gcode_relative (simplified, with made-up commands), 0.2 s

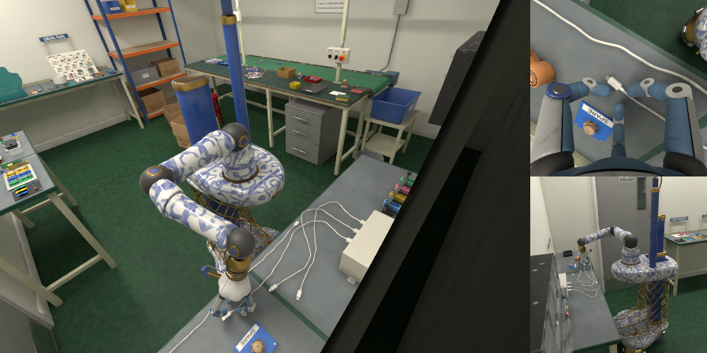R 409 -382 21, -1 -33 -94, 6 94 -33, 26, tips 0 -21 133, 18 11 133, -18 11 133. Base. Camera 724 -497 759, -56 54 -63, 73 68 -7

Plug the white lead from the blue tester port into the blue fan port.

G91 G1 X-0.6 Y0.3 Z0.2 A0.2 B0.4 C-0.3 S26.2
